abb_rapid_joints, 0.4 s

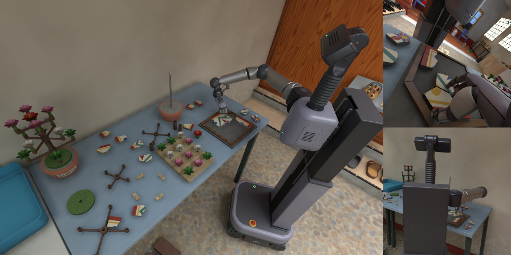R joints 94 57 67 79 -49 -89 -102, 430 -246 39, -16 -9 -98, -50 87 0, 37, tips 12 6 105, 13 74 105, 6 36 62, -8 34 55. Torso joints 726. Base. Camera 406 793 867, 16 -70 -69, -96 -26 5
MoveAbsJ [94.3,56.5,67.1,78.9,-49.1,-88.9,-101.8], vmax, fine, tool0;
g_MoveTo 37.0;
Set_thumb [12.5,5.6,104.6];
Set_index [12.9,74.1,105.2];
Set_middle [5.6,36.3,62.0];
Set_ring [-8.3,33.8,55.1];
Set_torso [725.7];
Set_base [0.0,0.0,0.0];

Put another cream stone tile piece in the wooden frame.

MoveAbsJ [95.8,55.0,68.4,67.6,-44.0,-88.0,-96.8], vmax, fine, tool0;
g_MoveTo 33.2;
Set_thumb [12.8,6.5,104.7];
Set_index [13.1,71.5,105.3];
Set_middle [5.6,36.3,62.2];
Set_ring [-8.3,33.8,55.2];
